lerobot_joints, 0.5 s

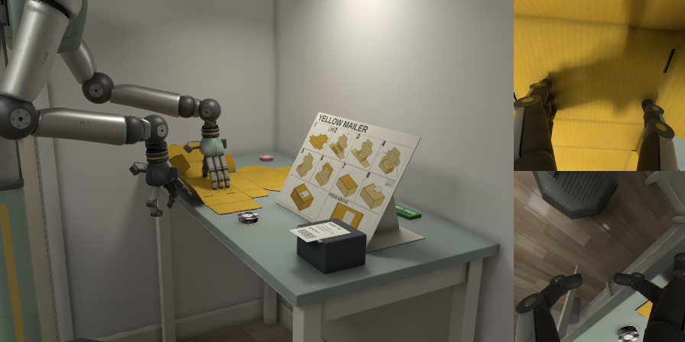R joints -31 9 -9 116 -6 -78 -22, 279 -205 22, 9 0 -100, 76 65 7, 41, tips 0 -32 130, 23 102 129, 0 27 129, -23 103 129. L joints 20 -5 -22 62 -17 -81 -55, 536 38 17, 2 0 -100, 7 100 0, 126, tips 0 76 145, 23 -76 146, 0 -76 146, -23 -76 146. Torso joints 923. Base. Camera -197 -1561 526, 47 84 -27, 87 -49 0
{"right_j1.pos": -31.5, "right_j2.pos": 9.0, "right_j3.pos": -9.5, "right_j4.pos": 115.6, "right_j5.pos": -5.7, "right_j6.pos": -78.2, "right_j7.pos": -21.8, "right_grip.pos": 33, "right_thumb_x.pos": 0.0, "right_thumb_y.pos": -32.1, "right_thumb_z.pos": 130.2, "right_index_x.pos": 23.0, "right_index_y.pos": 102.2, "right_index_z.pos": 129.2, "right_middle_x.pos": 0.0, "right_middle_y.pos": 26.6, "right_middle_z.pos": 129.3, "right_ring_x.pos": -23.0, "right_ring_y.pos": 103.0, "right_ring_z.pos": 128.7, "left_j1.pos": 20.3, "left_j2.pos": -5.5, "left_j3.pos": -21.7, "left_j4.pos": 62.1, "left_j5.pos": -17.0, "left_j6.pos": -81.5, "left_j7.pos": -55.2, "left_grip.pos": 100, "left_thumb_x.pos": 0.0, "left_thumb_y.pos": 75.5, "left_thumb_z.pos": 144.9, "left_index_x.pos": 23.0, "left_index_y.pos": -76.3, "left_index_z.pos": 145.8, "left_middle_x.pos": 0.0, "left_middle_y.pos": -75.8, "left_middle_z.pos": 145.9, "left_ring_x.pos": -23.0, "left_ring_y.pos": -75.5, "left_ring_z.pos": 146.1, "t1.pos": 923.1, "forward.pos": 0.0, "left.pos": 0.0, "turn_left.pos": 0.0}

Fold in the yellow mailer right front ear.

{"right_j1.pos": -31.4, "right_j2.pos": 9.0, "right_j3.pos": -9.5, "right_j4.pos": 115.7, "right_j5.pos": -5.7, "right_j6.pos": -78.4, "right_j7.pos": -21.8, "right_grip.pos": 35, "right_thumb_x.pos": 0.0, "right_thumb_y.pos": -32.1, "right_thumb_z.pos": 129.2, "right_index_x.pos": 23.0, "right_index_y.pos": 102.9, "right_index_z.pos": 129.1, "right_middle_x.pos": 0.0, "right_middle_y.pos": 29.7, "right_middle_z.pos": 130.4, "right_ring_x.pos": -23.0, "right_ring_y.pos": 103.2, "right_ring_z.pos": 128.9, "left_j1.pos": 19.8, "left_j2.pos": -4.4, "left_j3.pos": -20.4, "left_j4.pos": 61.7, "left_j5.pos": -17.8, "left_j6.pos": -80.7, "left_j7.pos": -55.9, "left_grip.pos": 94, "left_thumb_x.pos": 0.0, "left_thumb_y.pos": 74.2, "left_thumb_z.pos": 145.6, "left_index_x.pos": 23.0, "left_index_y.pos": -71.7, "left_index_z.pos": 147.6, "left_middle_x.pos": 0.0, "left_middle_y.pos": -72.3, "left_middle_z.pos": 147.4, "left_ring_x.pos": -23.0, "left_ring_y.pos": -72.9, "left_ring_z.pos": 146.9, "t1.pos": 922.3, "forward.pos": 0.0, "left.pos": -0.1, "turn_left.pos": 0.0}
